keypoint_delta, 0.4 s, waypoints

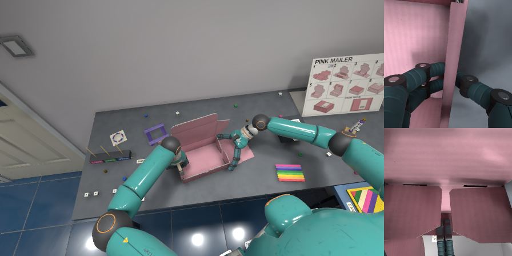R 100 817 408, -68 69 -24, 38 5 -92, 126, tips 0 -91 135, 12 90 136, -12 90 136. L -106 813 345, 0 99 11, -93 4 -37, 4, tips 0 11 144, 12 -9 144, -12 -10 144. Base. Camera 848, -4 83 56, 100 5 0

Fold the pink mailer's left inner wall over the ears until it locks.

R500500500t500500501i500500499m500500500 L501487504492500479506502485t500503500i500496500m500496500 B500500500
